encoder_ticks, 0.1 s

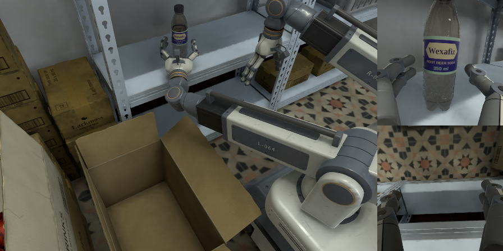R joints -23 107 71 0 -107 -67, 484 14 495, 0 0 -100, 0 100 0, 126, tips 0 -75 146, 12 74 147, -12 74 147. L joints 20 79 75 113 -55 -22, 712 220 557, 84 -49 21, -51 -86 1, 81, tips 0 50 146, 12 -48 147, -12 -48 147. Torso joints 90. Camera -47 630 1072, 58 -34 -74, -50 -86 1
1786,3260,71,2048,835,1286,126,0,-75,146,12,74,147,-12,74,147,2280,2948,75,3337,1417,1794,81,0,50,146,12,-48,147,-12,-48,147,90

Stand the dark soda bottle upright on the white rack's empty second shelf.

1786,3260,71,2048,835,1286,126,0,-75,146,12,74,147,-12,74,147,2311,2946,58,3324,1390,1806,88,0,54,146,12,-52,147,-12,-52,147,90
